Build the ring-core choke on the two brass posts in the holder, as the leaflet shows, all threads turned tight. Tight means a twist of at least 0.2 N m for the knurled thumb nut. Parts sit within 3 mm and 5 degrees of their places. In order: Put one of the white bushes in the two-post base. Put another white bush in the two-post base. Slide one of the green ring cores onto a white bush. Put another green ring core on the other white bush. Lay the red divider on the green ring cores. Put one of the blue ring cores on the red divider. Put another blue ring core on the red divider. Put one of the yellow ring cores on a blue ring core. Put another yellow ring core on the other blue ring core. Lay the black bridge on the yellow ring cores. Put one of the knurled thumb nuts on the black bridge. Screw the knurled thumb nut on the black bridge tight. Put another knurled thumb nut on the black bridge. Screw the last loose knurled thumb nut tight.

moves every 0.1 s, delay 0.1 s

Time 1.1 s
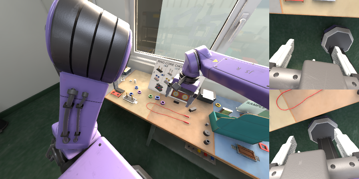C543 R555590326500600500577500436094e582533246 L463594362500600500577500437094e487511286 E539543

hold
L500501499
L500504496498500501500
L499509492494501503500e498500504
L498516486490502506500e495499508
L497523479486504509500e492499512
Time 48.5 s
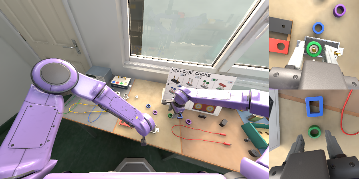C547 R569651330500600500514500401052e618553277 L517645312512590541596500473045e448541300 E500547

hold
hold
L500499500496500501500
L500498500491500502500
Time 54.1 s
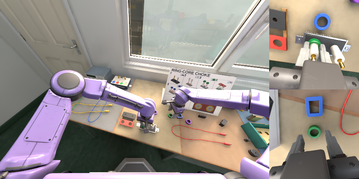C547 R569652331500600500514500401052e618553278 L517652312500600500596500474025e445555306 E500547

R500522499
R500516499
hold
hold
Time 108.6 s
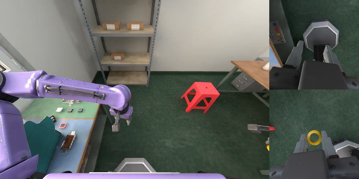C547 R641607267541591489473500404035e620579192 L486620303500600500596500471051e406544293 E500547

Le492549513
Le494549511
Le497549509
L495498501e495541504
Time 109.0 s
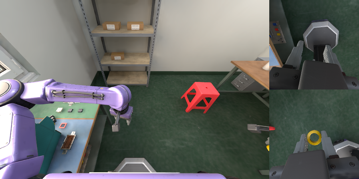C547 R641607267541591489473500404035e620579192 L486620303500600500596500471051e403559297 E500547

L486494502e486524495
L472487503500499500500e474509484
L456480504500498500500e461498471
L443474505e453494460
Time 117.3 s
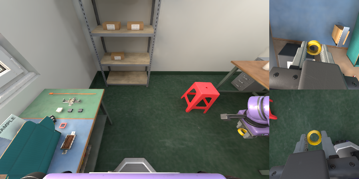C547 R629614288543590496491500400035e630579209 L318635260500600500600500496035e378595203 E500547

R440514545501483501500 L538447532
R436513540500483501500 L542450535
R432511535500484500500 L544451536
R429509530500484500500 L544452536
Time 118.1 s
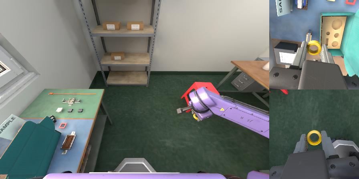C547 R588621311542590511526500403035e633572252 L342603280499600500600501495035e373576206 E500547

R423503510500486501500e467493570 L516483513
R422503508500486501500e459496569 L508491507
R422503508500486501500e453499566
R422503507500486501500
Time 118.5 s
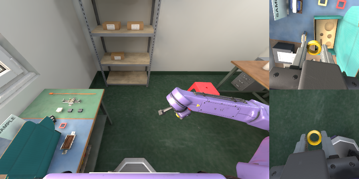C547 R564622315540590517540500408035e624569275 L348597285500600500600500495035e372571209 E500547

R422503507500486501500
R422503507500486501500
R422503507500485501500
R422502507500485501500
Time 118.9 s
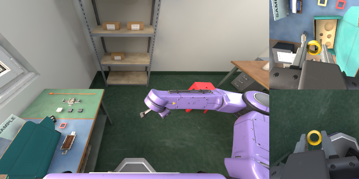C547 R540623317537590522553499415035e606569294 L348597285500600500600500495035e372571210 E500547

R422502507500485501500e432506531
R422502508500486501500e431507525
R425503507500486501500e434506518
R429503507500487501500e438504513
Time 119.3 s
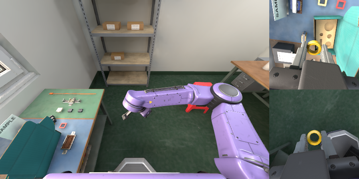C547 R516624320533590527566499425035e584569305 L348597285500600500600500495035e372571210 E500547

R441502505500489501500 Le499504502
R455500504501491501500
R473501502
hold
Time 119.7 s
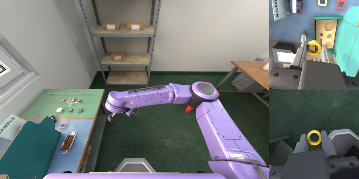C547 R498625322529590531574499433035e567570308 L348598285500600500600500495035e372572210 E500547

R496500501500499501500
R499500500
hold
hold
B499500500
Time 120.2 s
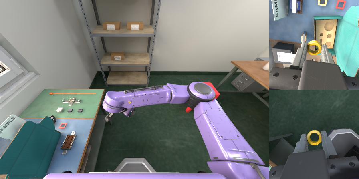C547 R496625322528591532575500434035e564571308 L348597285500600500600500495035e371573210 E500547

B494500500
B488500499
B482500499
B476500500
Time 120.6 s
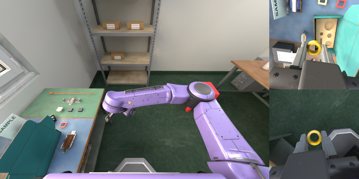C547 R496625321528591532575500434035e564571307 L348598285500600500600500495035e371572209 E500547

B469500500
B463500500
B458500500
B453500500
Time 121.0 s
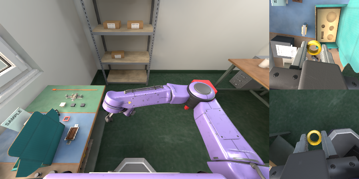C547 R496625322528591532575500434035e564571308 L348597285500600500600500495035e371572210 E500547

B448500500
B444500500
B440500500
B436500499
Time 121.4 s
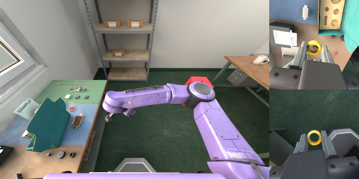C547 R496625322528591532575500434035e564571308 L348597285500600500600500495035e371572210 E500547

B433500499
B430500500
B428500500
B427500500
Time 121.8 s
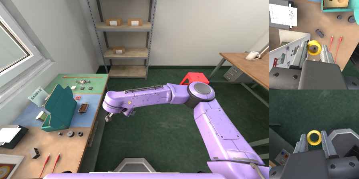C547 R496625322528591532575500434035e564571308 L348597285500600500600500495035e371573210 E500547

B426500500
B426500500
B426500499
B426500499
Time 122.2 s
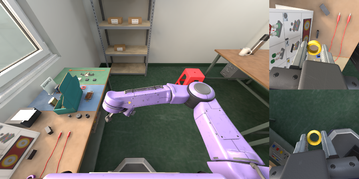C547 R496625322528591532575500434035e564571308 L348597285500600500600500495035e371573210 E500547

B427500500
B429500500
B431500500
B434500500
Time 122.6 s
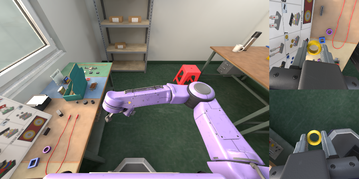C547 R496625322528590532575500434035e564571309 L348597285500600500600500495035e371573210 E500547

B438500500
B442500499
B445500499
B450500500
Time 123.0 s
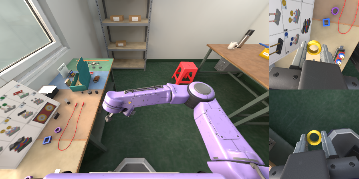C547 R496625322528590532575500434035e564571309 L348597285500600500600500495035e372573210 E500547

B455500500
B460500500
B466500500
B472500500
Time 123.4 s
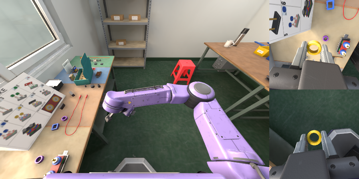C547 R496624322528590532575500434035e564571309 L348597285500600500600500495035e372573211 E500547

B478500500
B484500500
B490500500
hold
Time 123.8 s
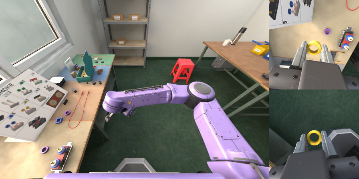C547 R496624322528590532575500434035e564571309 L348597285500600500600500495035e371573211 E500547

B499500505
B501500513
B500500523
R499499499 L499500498 B500500532
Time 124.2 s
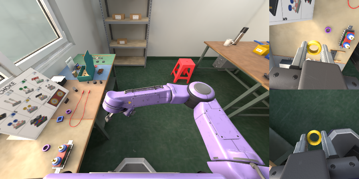C547 R496625322528591532575500434035e564571308 L348597285500600500600500495035e371572210 E500547

B500500540
B500500548
L500500499 B500500555
B500500561
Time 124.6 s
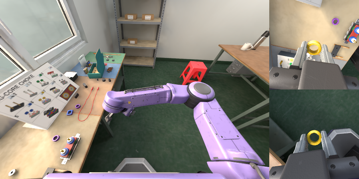C547 R496625322528591532575500434035e564571308 L348597285500600500600500495035e371573210 E500547

B500500566
B500500572
B500500576
R499500500 B500500579
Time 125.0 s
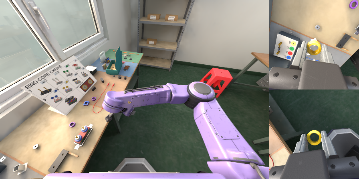C547 R496625322528591532575500434035e564571308 L348598284500600500600500495035e372573210 E500547

L500500499 B500500581
B500500583
B500500584
B500500583
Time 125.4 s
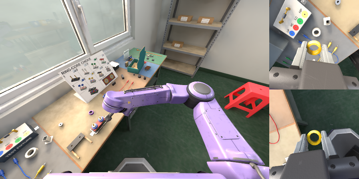C547 R495625322528591532575500434035e564571308 L348598284500600500600500495035e372573209 E500547

B500500581
B500500579
B500500575
B500500571
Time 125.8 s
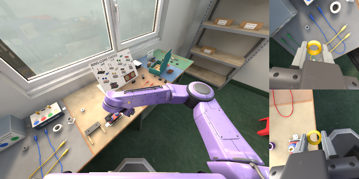C547 R495625322528591532575500434035e564571308 L348598284500600500600500495035e372573210 E500547

B500500565
B500500559
L501499501 B500500552
B500500545
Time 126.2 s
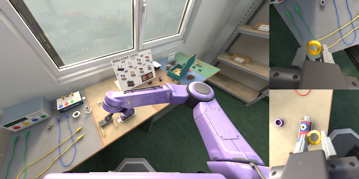C547 R495625322528590532575500434035e564571308 L348598284500600500600500495035e372573210 E500547

R502500500 B500500537
B500500529
L501499501 B500500520
B500500511
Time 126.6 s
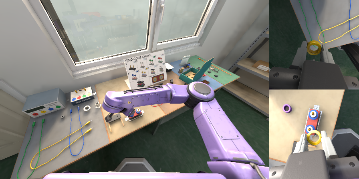C547 R496625322528590532575500434035e564571308 L348598284500600500600500495035e372573210 E500547

L501499502
hold
R501499500 L501500501
hold
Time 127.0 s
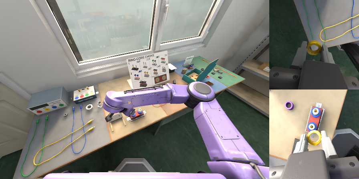C547 R496625322528591532575500434035e564571308 L348597285500600500600500495035e371573210 E500547

hold
hold
hold
R508504506500502500500 L510503504
R516508513500505500500 L520507509500501500500
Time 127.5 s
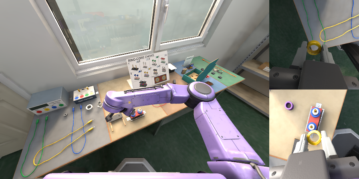C547 R496624322528591532575500434035e564571308 L348598285500600500600500495035e371573210 E500547

R527516522500507500500 L535513515500502500500
R535522529500509500500 L547517521500503500500
R537529530500511500500 L556520524500503500500
R534534527500512500500 L560522526500504500500
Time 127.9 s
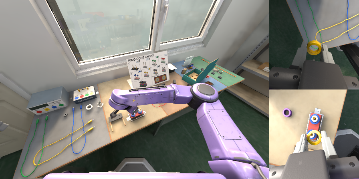C547 R502628327530591530571500429035e570573308 L356601289500600500600500494035e371573211 E500547

R523534518500509500500 L561523526500504499500
R513530510 L562523527500504499500
R505520504 L562523527500504499500
R501511501 L562523527
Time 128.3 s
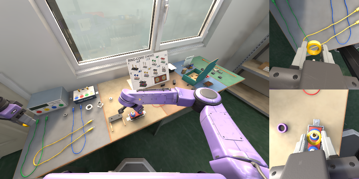C547 R511639334533591526563500422035e575579307 L375608297500600500599500490035e369573216 E500547

L562523527501504500500
L563523527501504500500
L563523527501504499500
L563523527501503499500
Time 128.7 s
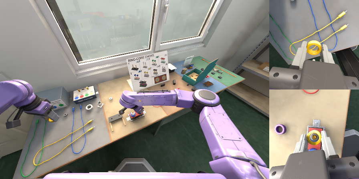C547 R511642335533591526563500422035e575580307 L395616306499600500599501486035e367573228 E500547

L562524527500503499500
L562523527500504499500
L560522526500504500500
L557521525501503500500
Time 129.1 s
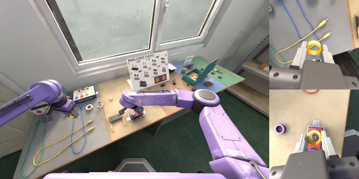C547 R511642335533591526563500422035e575581307 L415623314500600499598500482035e367574246 E500547

L547517520501503500500
L536513516
L522508509
L511504505
